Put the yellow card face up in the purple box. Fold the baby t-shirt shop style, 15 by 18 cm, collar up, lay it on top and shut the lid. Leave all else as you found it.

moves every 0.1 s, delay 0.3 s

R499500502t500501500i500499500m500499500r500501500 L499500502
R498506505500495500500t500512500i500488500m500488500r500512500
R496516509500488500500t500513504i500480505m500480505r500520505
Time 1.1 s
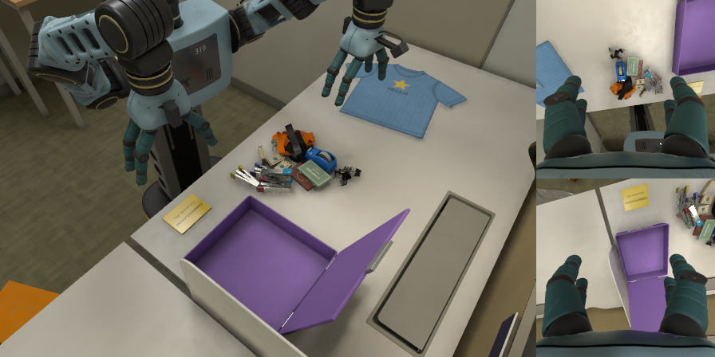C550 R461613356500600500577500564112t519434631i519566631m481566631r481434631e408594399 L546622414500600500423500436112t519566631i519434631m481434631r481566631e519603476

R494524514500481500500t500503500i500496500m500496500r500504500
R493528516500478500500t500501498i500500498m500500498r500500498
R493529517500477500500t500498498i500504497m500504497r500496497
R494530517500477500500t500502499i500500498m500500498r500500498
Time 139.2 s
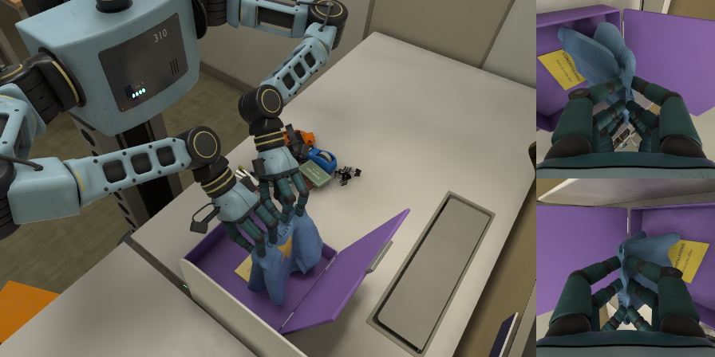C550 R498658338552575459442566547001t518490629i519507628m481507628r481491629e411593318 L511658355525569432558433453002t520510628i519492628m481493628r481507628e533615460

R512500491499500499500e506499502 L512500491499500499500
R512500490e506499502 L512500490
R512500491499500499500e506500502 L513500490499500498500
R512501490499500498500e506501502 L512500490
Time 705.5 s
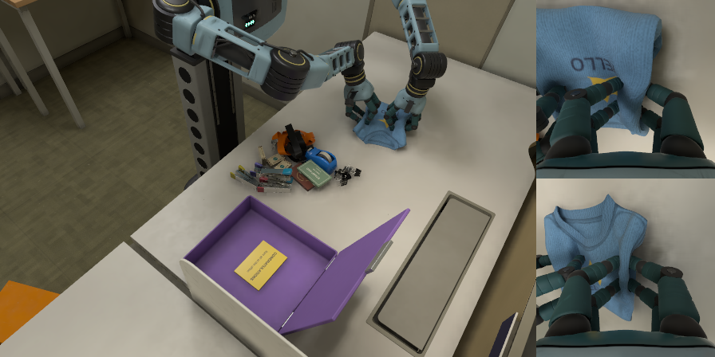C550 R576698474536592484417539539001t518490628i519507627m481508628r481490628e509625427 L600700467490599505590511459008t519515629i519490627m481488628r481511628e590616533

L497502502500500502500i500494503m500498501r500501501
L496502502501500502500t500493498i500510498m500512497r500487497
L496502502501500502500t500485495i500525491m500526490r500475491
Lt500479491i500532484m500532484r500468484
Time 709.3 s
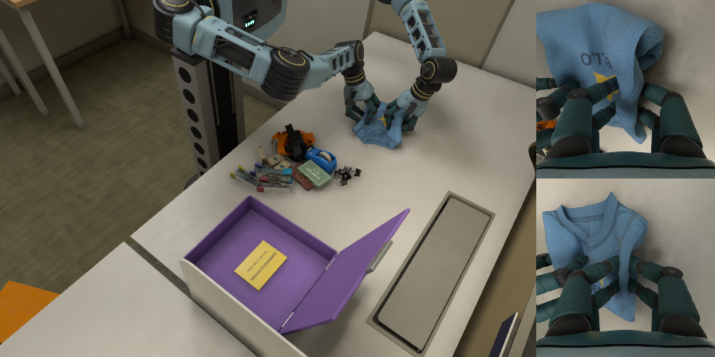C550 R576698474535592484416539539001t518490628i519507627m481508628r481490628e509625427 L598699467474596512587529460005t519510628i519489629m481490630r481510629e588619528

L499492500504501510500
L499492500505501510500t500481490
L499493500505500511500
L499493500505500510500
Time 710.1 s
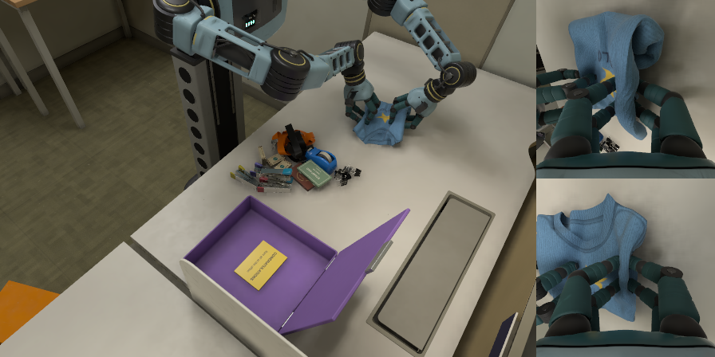C550 R576698474535592484416539539001t518490628i519507627m481508628r481490628e509625427 L598694468453586521578551464005t519510628i519489630m481490630r481509629e583622517

hold
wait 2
R496499501502500503500i500473482m500471481r500530481 L498501501
R493498502503500507500t500513494i500481489m500480488r500522488 L498504501501500501500
R493498503503500508500t500500499i500499499m500498499r500504498 L498506501
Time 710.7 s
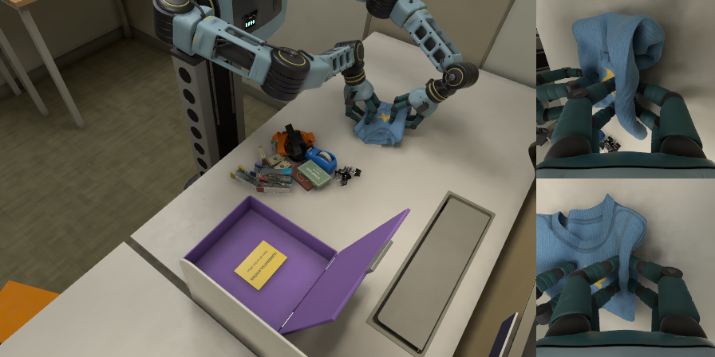C550 R576698474535592484416539539001t518490628i519507627m481508628r481490628e509625427 L598694467452585522577553464005t519510628i519489630m481489630r481509629e582622515

R495497502503500507500t500490502i500513503m500512502r500490502 L498506500
R496498502503500506500t500489503i500515504m500514503r500488503 L498505500
R496498501503500505500t500489503i500516504m500515503r500486503 L498505501500500501500
R496498501502500505500t500489501i500514501m500514501r500487501
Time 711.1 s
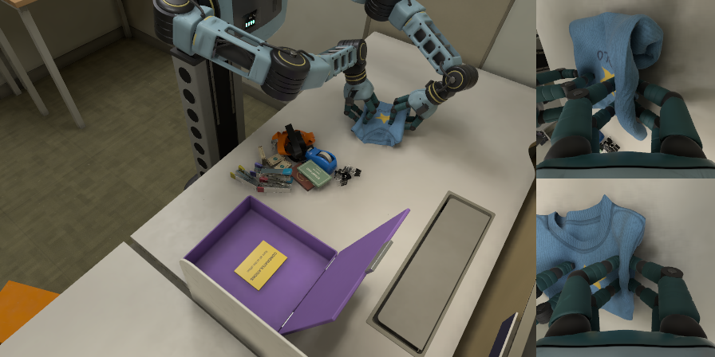C550 R574698475529595486414532540003t518489628i519508628m481509628r481490629e509625427 L598695467451584523576554464005t519510628i519489630m481489630r481509629e581623513

R497498501502500504500t500493500i500509500m500509500 L498501501
R496498501502500504500i500505500m500505500r500495500
R496498501502500503500m500501500
R496498501502500503500
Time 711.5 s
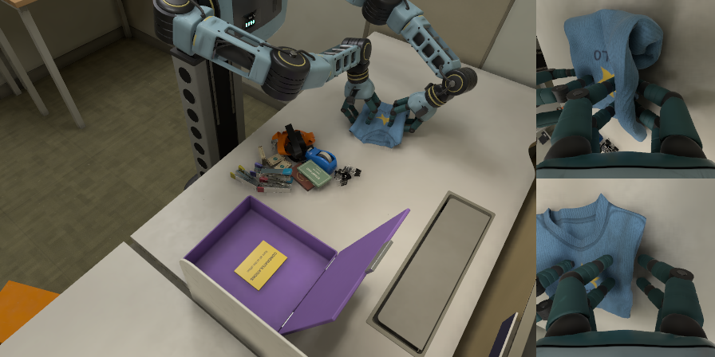C550 R573698475523597489412525541035t518474631i519525631m481525631r481475631e509625428 L598697467450584523576555464005t519510628i519489630m481489630r481509629e579625511

R496498501501500503500t500494500i500506500m500506500r500494500
R497496501501500503500t500492500i500508500m500508500r500492500
R497495501501500503500
R497494501501500503500
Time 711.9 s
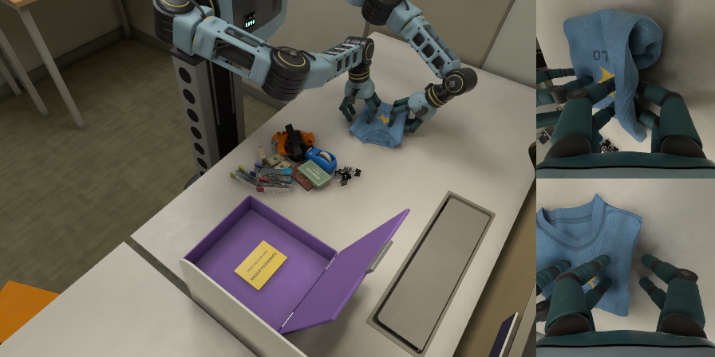C550 R572697476519598492411521541040t518472631i519528631m481528631r481472631e509626428 L598697467450584523576555464005t519510628i519489630m481489630r481509629e579625511

R497494500501500503500
R497494500501500503500
R498494500501500502500
hold
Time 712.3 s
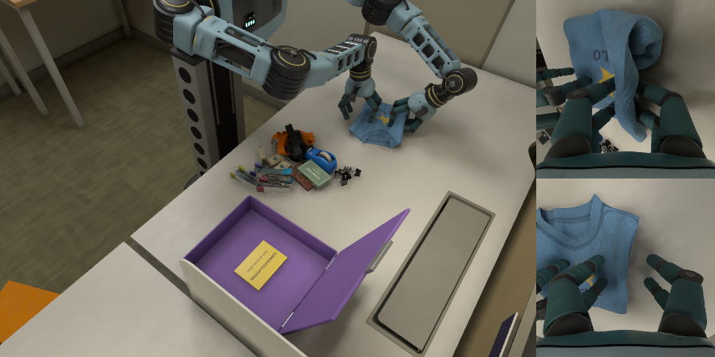C550 R572696476515599493411517541055t518465631i519535631m481535631r481465631e509625428 L598697467450584523576555464005t519510628i519489630m481489630r481509629e579625511

hold
hold
hold
hold
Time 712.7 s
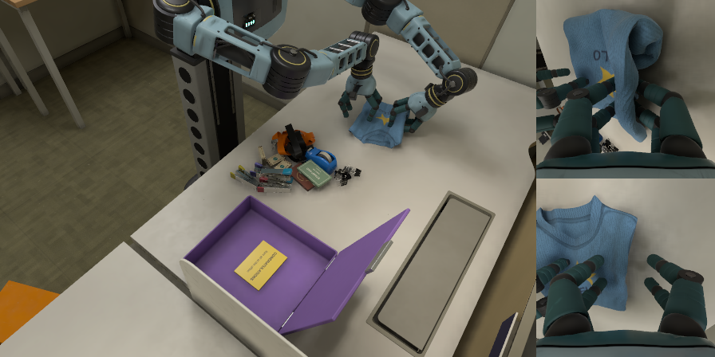C550 R571694476513599494410514541055t518464631i519536631m481536631r481464631e509625428 L598697467450584523576555464005t519510628i519489630m481489630r481509629e579625511

hold
L497499501
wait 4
R503497500t500501500i500499500m500499500r500501500
R507495500500500499500
R510497500
R510501500500500500500
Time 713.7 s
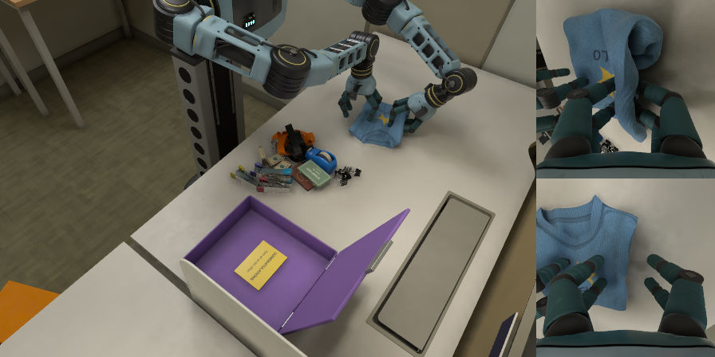C550 R571694476513599494410514541055t518464631i519536631m481536631r481464631e509625428 L598697467450584523576555464005t519510628i519489630m481489630r481509629e579625511

R506505500501500501500
R503507499501500502500
R500508499501500502500
R500508500501500502500
